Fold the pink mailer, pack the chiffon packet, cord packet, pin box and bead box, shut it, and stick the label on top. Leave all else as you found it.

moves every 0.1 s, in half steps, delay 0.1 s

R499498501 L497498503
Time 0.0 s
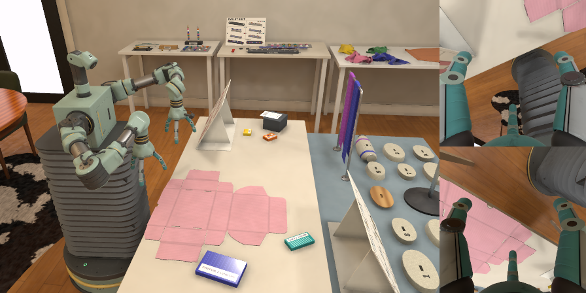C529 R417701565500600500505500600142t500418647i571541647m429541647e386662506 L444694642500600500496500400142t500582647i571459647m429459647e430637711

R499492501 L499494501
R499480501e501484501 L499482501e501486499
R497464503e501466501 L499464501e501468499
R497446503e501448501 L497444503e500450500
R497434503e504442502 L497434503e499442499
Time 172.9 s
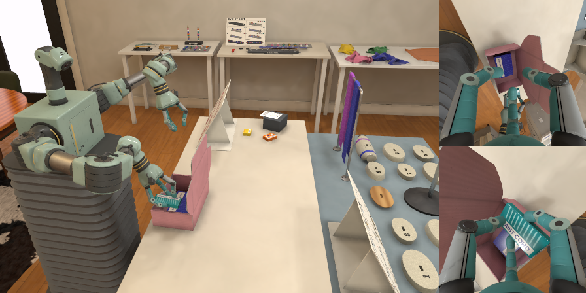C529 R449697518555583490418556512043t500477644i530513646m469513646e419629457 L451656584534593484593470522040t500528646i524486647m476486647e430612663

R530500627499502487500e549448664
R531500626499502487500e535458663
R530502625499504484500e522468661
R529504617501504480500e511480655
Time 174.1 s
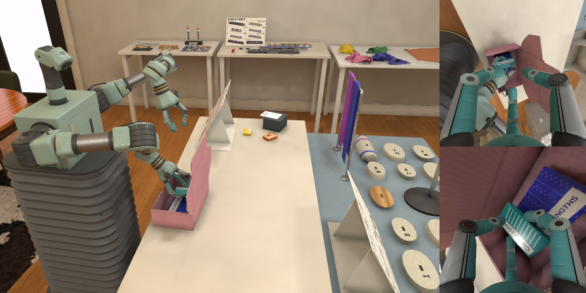C529 R459718556568572486429569514043t500477644i530513646m469513646e431631511 L451656584534593484593470522040t500528646i524486647m476486647e430612662

Rt500482503i507508501m494507501
Rt500485502i507508501m493508501
Ri506507500m494507500
R497498497i503503500m497503500
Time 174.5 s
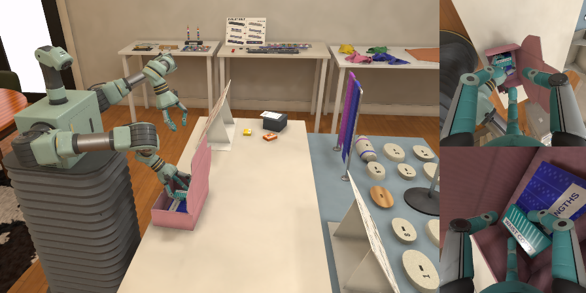C529 R459720557568572487429569514064t500460647i535519646m465519647e431632513 L451656584534593484593470522040t500528646i524486647m476486647e430612662

Ri501501500m500501500
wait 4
R499498496
R500500494 L497496497
hold
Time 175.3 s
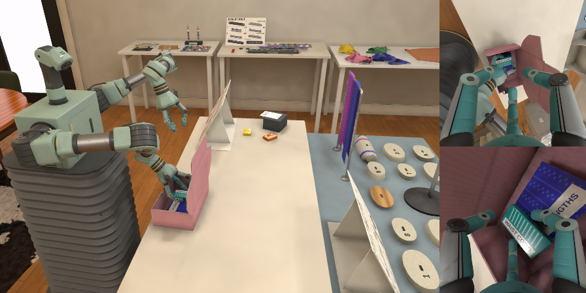C529 R459720556568572487429569514070t500457647i538522646m463522647e431632512 L451656584534593484593470522040t500528646i524486647m476486647e430612662

hold
hold
R496476498 Lt500503500i502498500m498499500
R497454500t500496500i503501500m497502500 Lt500511500i509494500m491495500
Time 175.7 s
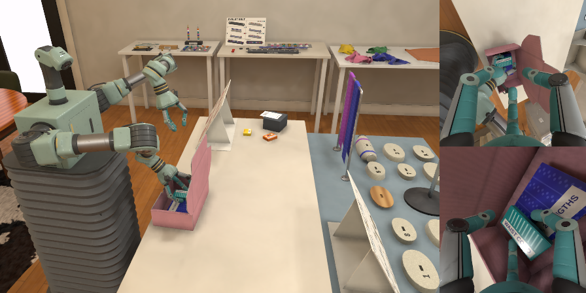C529 R459721556568572487429569514070t500457647i538522646m463522647e431633512 L451656584534593484593470522040t500528646i524486647m476486647e430612662

R499418499t500494500i504502500m495502500 Lt500519500i516490500m484491500
R495398494m496502500 Lt500519500i518490500m482490500
R484392474499508499500
R470400449499514499500e485414462 Lt500506500
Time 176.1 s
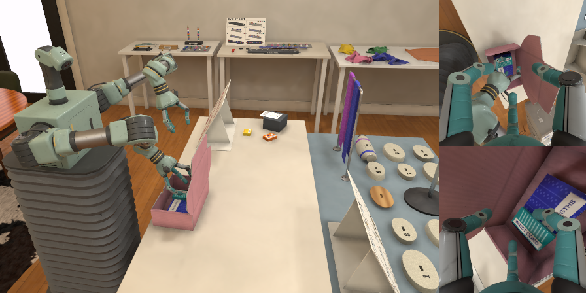C529 R459708556568572487429569514079t500452647i541524646m459524647e431624510 L451656584534593484593470522078t500548647i540476647m460477647e430612662

R464410428500520500500e481420452
R467412419500520500500
R474410418500522500500
R480404418500522500500
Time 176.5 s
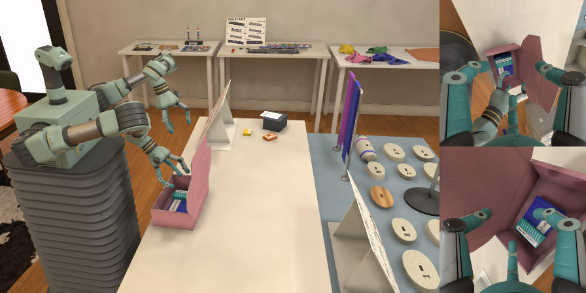C529 R454692544566572479431569521080t500452647i541524646m459524647e427610502 L451656584534593484593470522086t500551647i544474647m456475647e430612662

R485400421500522500500
R488398424500522500500
R493398427500522500500
R495396429500522500500
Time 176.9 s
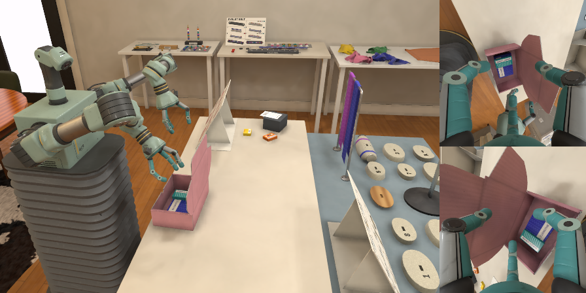C529 R452676530563572471435569530080t500452647i541524646m459524647e421597490 L451656584534593484593470522086t500551647i544474647m456475647e430612662

R500394432500522500500
R504392434499522499500
R511392435499522499500
R515396443500520500500
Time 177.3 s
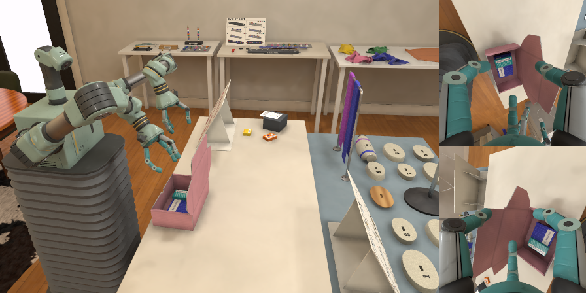C529 R452658519559572463439569538080t500452647i541524646m459524647e412586479 L451656584534593484593470522086t500551647i544474647m456475647e430612663

R512426459
R505460479
L499498499
hold
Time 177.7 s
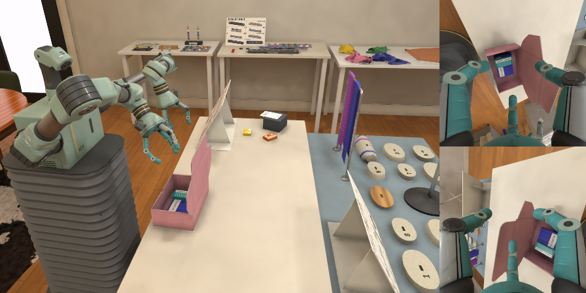C529 R454646512556572460442569543080t500452647i541524646m459524647e404579473 L451656584534593484593470522086t500551647i544474647m456475647e430612663

hold
hold
hold
B500501500
B499503499
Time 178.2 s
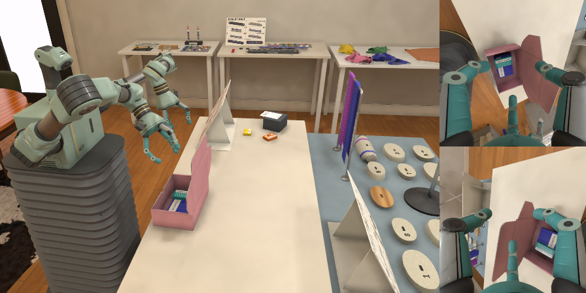C529 R454647512556572459442569543080t500452647i541524646m459524647e404579473 L451656584534593484593470522086t500551647i544474647m456475647e430612663

B497507497
B496512495
B495516494
B493520493
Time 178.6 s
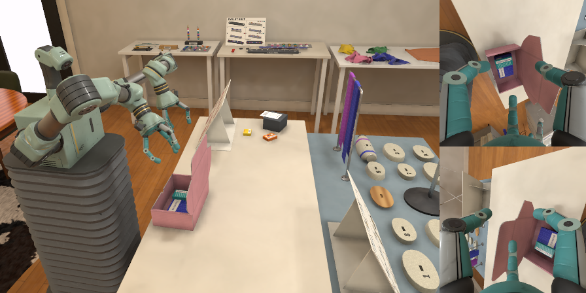C529 R453647513556572459442569543080t500452647i541524646m459524647e403579475 L451656585533593484593470521086t500551647i544474647m456475647e430612664

B491524491
B490528489
B490532488
B489536487
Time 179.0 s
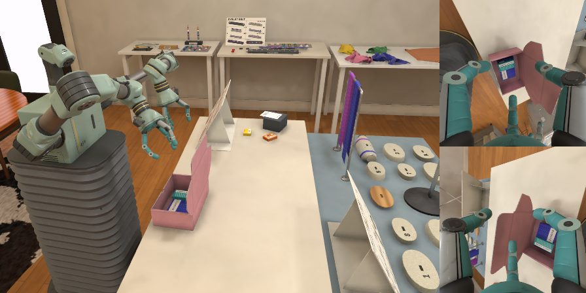C529 R451647521555572458443569544080t500452647i541524646m459524647e399579483 L450656592533593483594470519086t500551647i544474647m456475647e431612672

B487539485
B486543483
B485546482
B484550481
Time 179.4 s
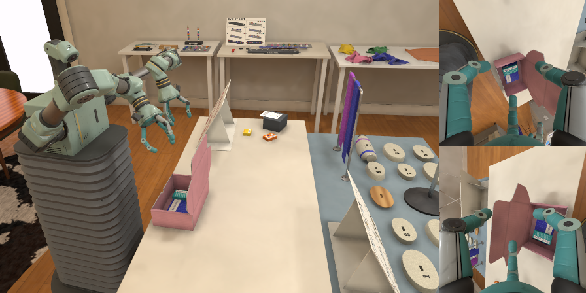C529 R447647532553572456445569547080t500452647i541524646m459524647e394579496 L450656604532593482594470515086t500551647i544474647m456475647e434612684

B482552480
B481556479
B481559478
B480562477
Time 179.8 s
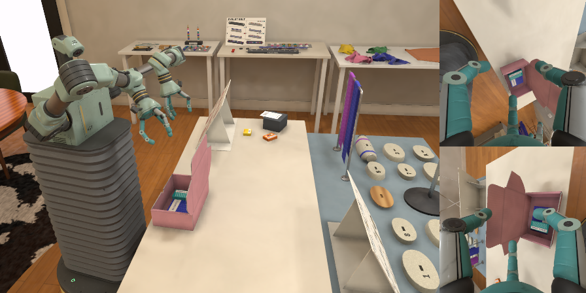C529 R443647548551572453448569550080t500452647i541524646m459524647e388579515 L449656619531593480595470510086t500551647i544474647m456475647e438612700

B480564475
B479566474
B478568474
B477570474
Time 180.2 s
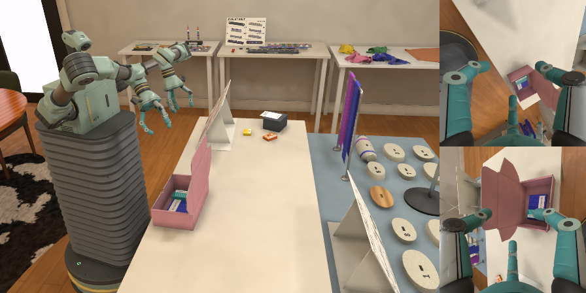C529 R439647567547572449451569553080t500452647i541524646m459524647e382579538 L450656638530593478595470504086t500551647i544474647m456475647e444612719

B477572473
B477574472
B476576471
B476577471
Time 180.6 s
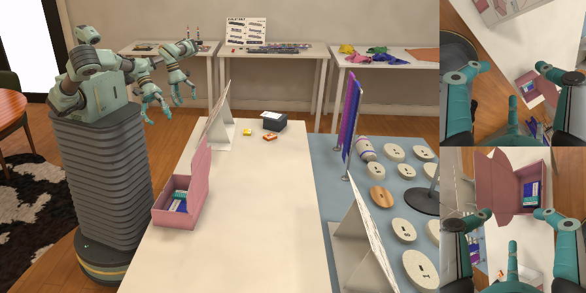C529 R435646589543572446455569557080t500452647i541524646m459524647e377579564 L452656659528593476595470496086t500551647i544474647m456475647e452612741

B475577470
B475577470
B475578470
B475579471
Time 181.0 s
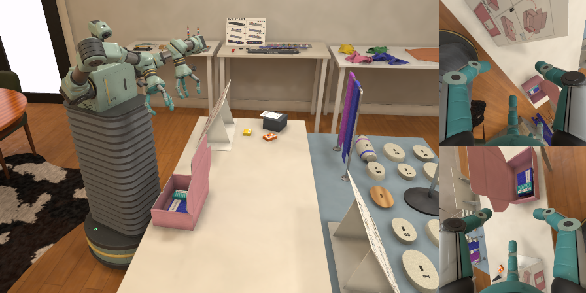C529 R434647613539572443460569560080t500452647i541524646m459524647e373579593 L456656682526593473595470489086t500551647i544474647m456475647e463612763

B475579471
B475578470
B476577470
B476577470
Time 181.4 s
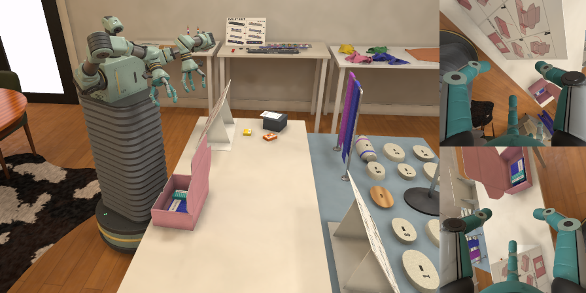C529 R435646638534572440465569563080t500452647i541524646m459524647e372579623 L462656705524593471594470481086t500551647i544474647m456475647e476612784

B476576471
B476575472
B477573472
B477572473
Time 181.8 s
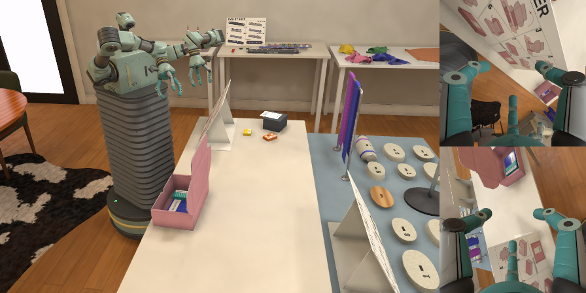C529 R437647662529572437470569566080t500452647i541524646m459524647e374579652 L470656726521593469592470473086t500551647i544474647m456475647e490612804

B477570473
B478568474
B479566475
B480564476
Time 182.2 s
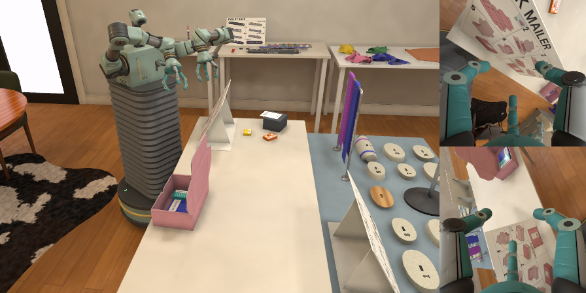C529 R441647683524572435475569568080t500452647i541524646m459524647e377579678 L478656745519593468589470467086t500551647i544474647m456475647e504612821

B480561477
B481558477
B482555479
B483552480
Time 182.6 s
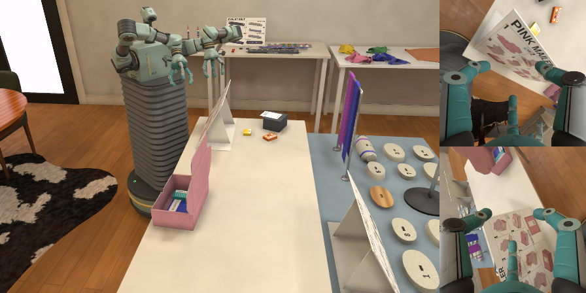C529 R446647702520572434480569569080t500452647i541524646m459524647e382579701 L487656761517593467587470461086t500551647i544474647m456475647e518612836

B484549482
B485546482
B486543484
B487539485
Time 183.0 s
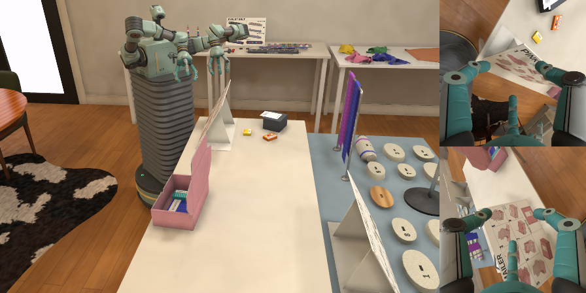C529 R451647717516572433483569570080t500452647i541524646m459524647e387579719 L495656774515593466585470456086t500551647i544474647m456475647e530612847

B488535487
B490531488
B491527490
B492523491
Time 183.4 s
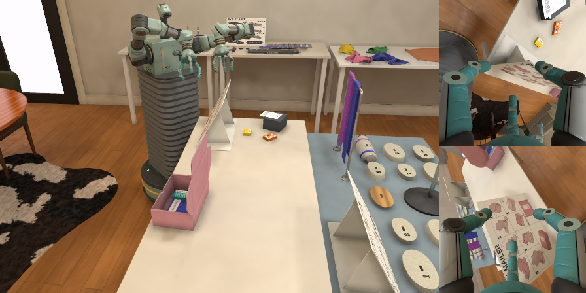C529 R455646728514572432486569571080t500452647i541524646m459524647e391579732 L501656783514593465583470453086t500551647i544474647m456475647e539612854

B493519492
B495515494
B497511496
B498506498
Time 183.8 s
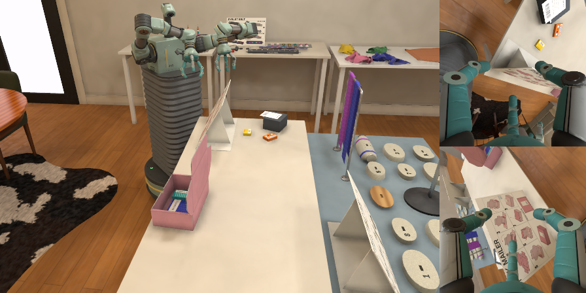C529 R457646734512572432488569571080t500452647i541524646m459524647e393579740 L505656787513593465582470451086t500551647i544474647m456475647e544612858

B499503498
B501507497
B504517493
B507530489
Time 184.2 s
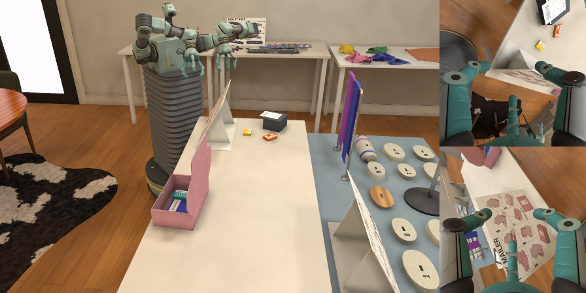C529 R457647735512572432488569571080t500452647i541524646m459524647e394579741 L505656788513593465582470451086t500551647i544474647m456475647e545612859

B510542484
B513552480
B515558477
B516563476
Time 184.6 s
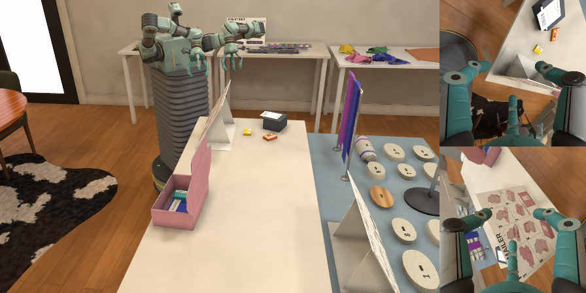C529 R467647739509572431491569572080t500452647i541524646m459524647e405579748 L517656790512593465580470448086t500551647i544474647m456475647e560613860

B516565475
B516565474
B515561475
B514556478
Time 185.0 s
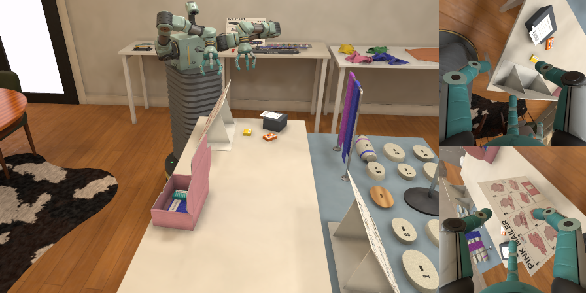C529 R484647744504572431496569572080t500452647i541524646m459524647e422579758 L538656792509593464576470442086t500551647i544474647m456475647e585612858

B512549482
B510540485
B507528489
B504515493
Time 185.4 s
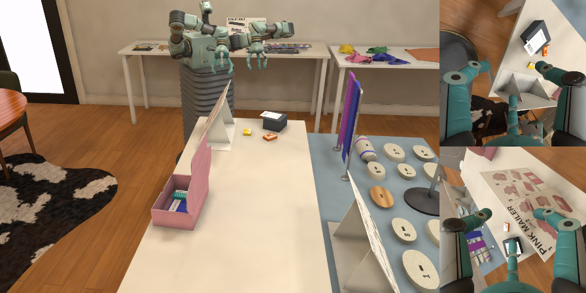C529 R499647748500572431500569572080t500452647i541524646m459524647e436579764 L555656793507593463573470438086t500551647i544474647m456475647e604612855

B504507497
B510508495
B521517490
B533527483
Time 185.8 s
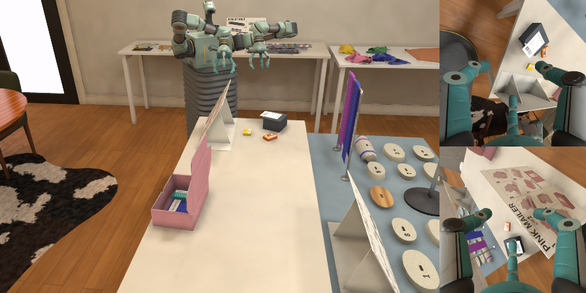C529 R500646747500572431501569572080t500452647i541524646m459524647e439579765 L557656792507593463571470437086t500551647i544474647m456475647e609612853

R520502495500500503500 B543535479
B550539477
B552541476
B551540475
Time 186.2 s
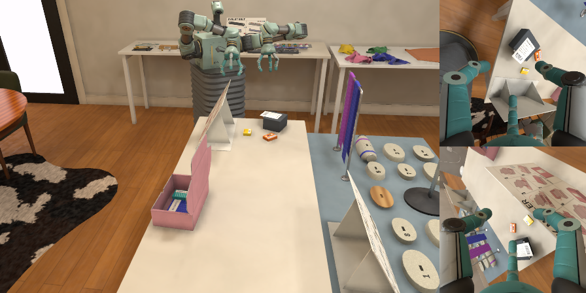C529 R513647737496572431504569572080t500452647i541524646m459524647e453579758 L572656778504593463568470433086t500551647i544474647m456475647e627613838

B546536477
R487494509 B539531481
B529523486
B518515491
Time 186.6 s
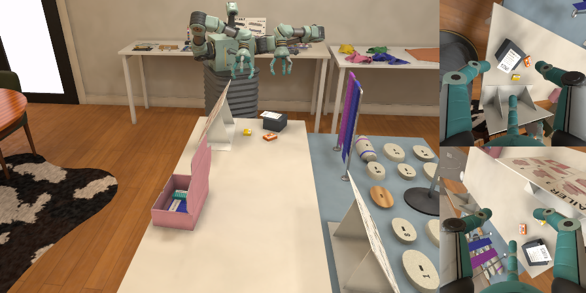C529 R526647723491572431509569571080t500452647i541524646m459524647e466579749 L588656761502593463564470429086t500551647i544474647m456475647e645612817

hold
hold
hold
hold
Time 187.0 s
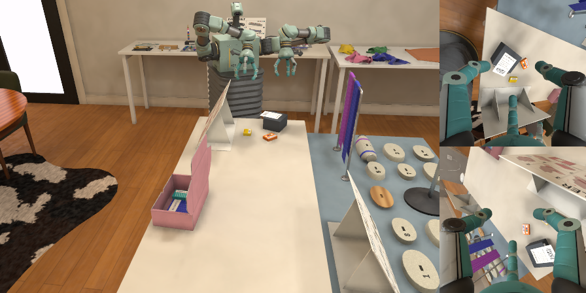C529 R529647720490572431510569571080t500452647i541524646m459524647e470579747 L591656757501593463563470428086t500551647i544474647m456475647e650612812

hold
hold
hold
hold
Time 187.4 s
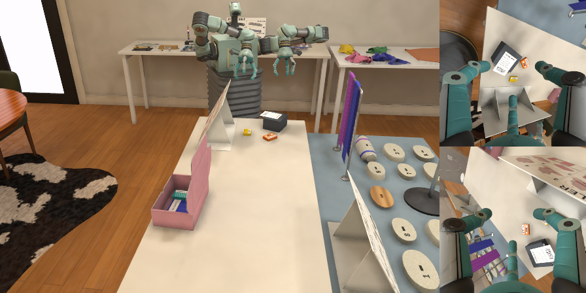C529 R529647720490572431510569571080t500452647i541524646m459524647e470579746 L591656757501593463563470428086t500551647i544474647m456475647e650612812

hold
hold
hold
hold
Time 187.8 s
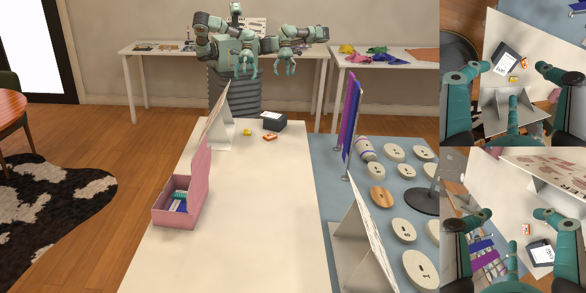C529 R529646721490572431510570571080t500452647i541524646m459524647e471579746 L591656757501593463563470428086t500551647i544474647m456475647e650612812

L486512464504508499500
L471526429509514498500
L459542399513520496500
L455550392514522495500
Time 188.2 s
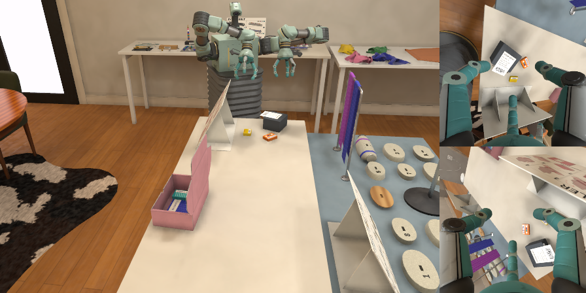C529 R529646721490572431510570571080t500452647i541524646m459524647e471579746 L589658752501594465560471425086t500551647i544474647m456475647e648613808

L458556395514524495500
L459560402514526495500
L462566408514526495500
L464572411514526495500
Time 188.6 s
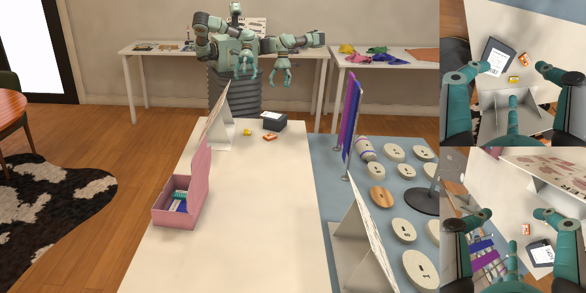C529 R529647720490572431510569571080t500452647i541524646m459524647e471579746 L582668734499597474549478416086t500551647i544474647m456475647e638616792

L466580415516526496500
L468586421516528496500
L471594429517530495500
L475600437517530495500
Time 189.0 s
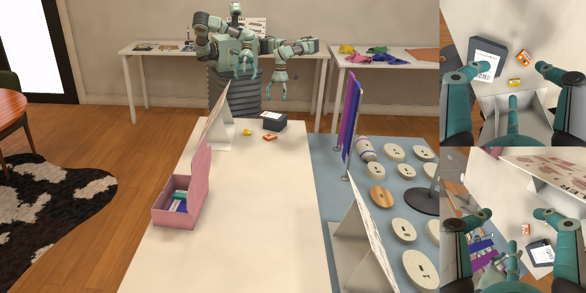C529 R529646720490572431510570571080t500452647i541524646m459524647e471579747 L577681719498599484534486407086t500551647i544474647m456475647e627623779

L477606448517530495500
L479610457517530495500
L483614469514524495500
L488610481510518496500
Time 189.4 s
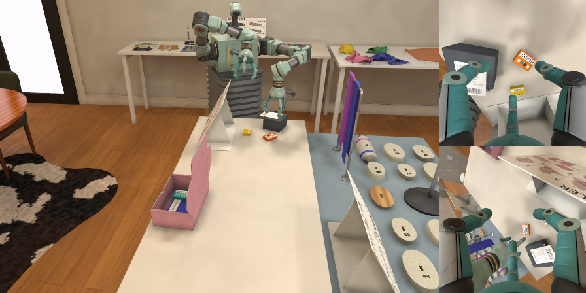C529 R529647720490572431510569571080t500452647i541524646m459524647e471579747 L573699709498600496516496401086t500551647i544474647m456475647e614632769

L495578491
L499540499
hold
hold
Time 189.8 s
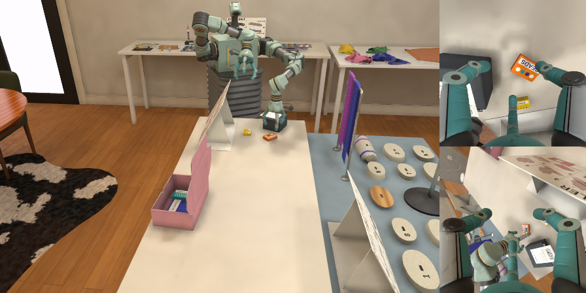C529 R528647720490572431510569571080t500452647i541524646m459524647e470579747 L571715706500600501508501400086t500551647i544474647m456475647e606641766

hold
hold
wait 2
L503496503
hold
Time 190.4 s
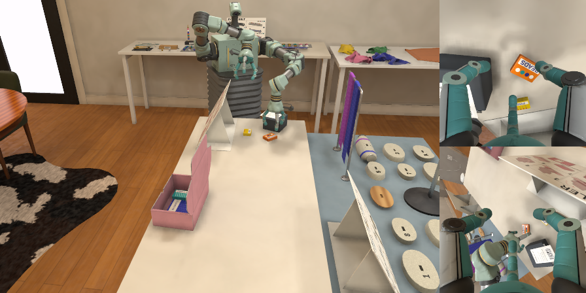C529 R529647720490572431510569571080t500452647i541524646m459524647e470579747 L571715706500600500509500400086t500551647i544474647m456475647e607641766

hold
hold
L491528490t500496500i496502500m504502500
L484558477
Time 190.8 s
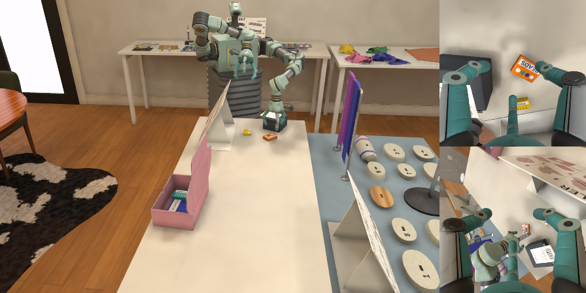C529 R529646720490572431510569571080t500452647i541524646m459524647e470579747 L572715706500600500509500400086t500551647i544474647m456475647e607641766

L481576476i498501500m503501500
L489566485t500495500i496503500m504502500
L497546497t500495500i496503500m504502500
L500532503t500495500i496503500m504503500
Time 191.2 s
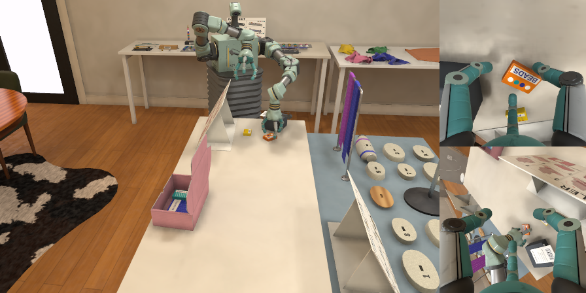C529 R528647720490572431510569571080t500452647i541524646m459524647e470579747 L569726702500600501509501400076t500545647i540477647m460477647e600649764

L501516504t500498500
Lt500494499i492504499m508504499
Lt500498500i497501500m502501500
Lt500497500i497501500m503501500
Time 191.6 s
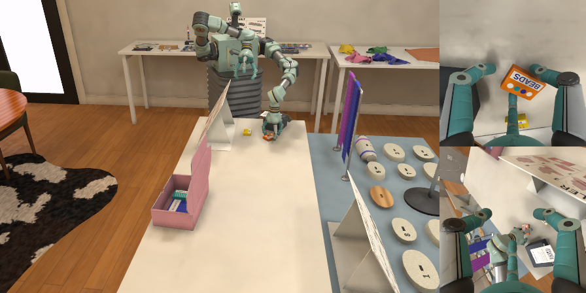C529 R529646720490572431510569571080t500452647i541524646m459524647e470579747 L570730702500600500509500400063t500540646i534481646m466480646e599652764

Lt500490500i496502500m504502500
Lt500490500
Lt500499500i496503500m501501500
Lt500503500i496503500m499501500
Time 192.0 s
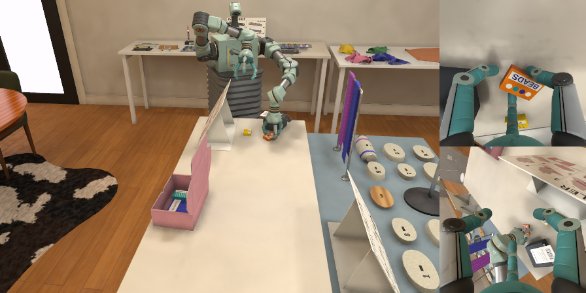C529 R528647720490572431510569571080t500452647i541524646m459524647e470579747 L570730702500600500509500400055t500533647i531482647m468480647e599652764

Li496502500
Lt500494499i497501499m503503499
Lt500490498i494503498m509506498
Lt500487497i490506496m514508496
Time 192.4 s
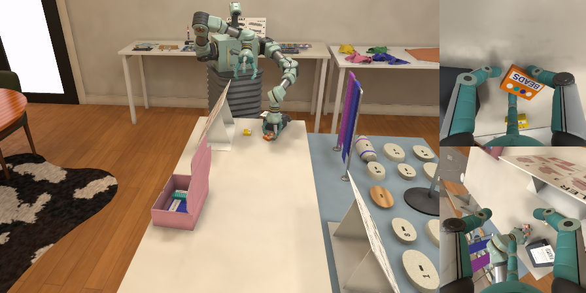C529 R529647720490572431510569571080t500452647i541524646m459524647e470579747 L570730702500600500509500400053t500534647i526485646m467481647e599652764

Lt500490497m514509496
L498494504t500489497i493504498m513512496
L500486503m512513496
L500468503i496502499m511513496
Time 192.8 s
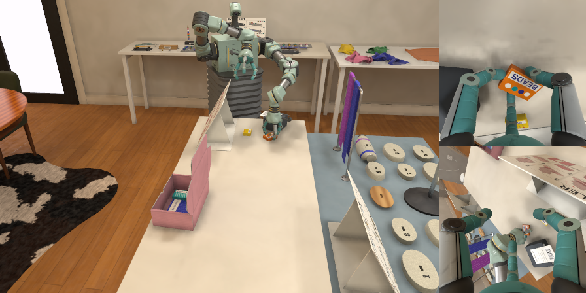C529 R529647720490572431510569571080t500452647i541524646m459524647e470579747 L570730702500600500509500400045t500532646i520489644m471479646e599652764

L500432503
L500402503i496501499m510514496
L500414503
hold
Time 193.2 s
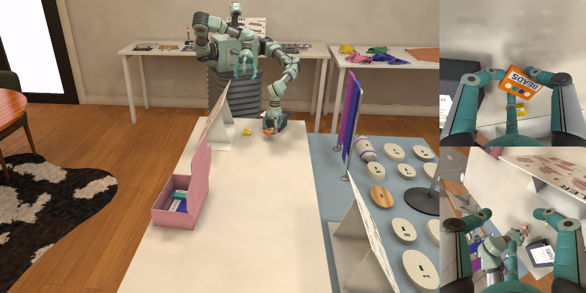C529 R529647720490572431510569571080t500452647i541524646m459524647e470579747 L570719702500600500509500400045t500532647i520489644m470480647e601646764

hold
L500496503
hold
R500500503501498501500 L501490507
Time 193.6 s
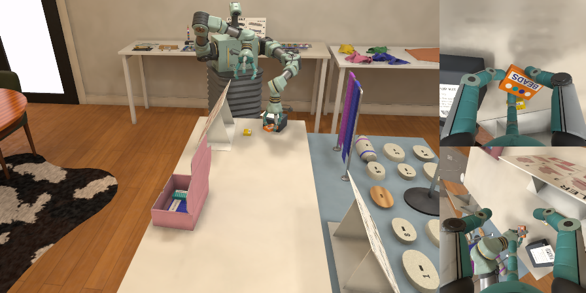C529 R529647720490572431510569571080t500452647i541524646m459524647e470579747 L570715702500600500509500400045t500532647i519488644m470480647e601642764

R501514504502488509500 L514458525i496501499m510514496
R501532504503476519500 L528422545
R503546503504466526500 L540392561
R506550503507464529500 L542382567
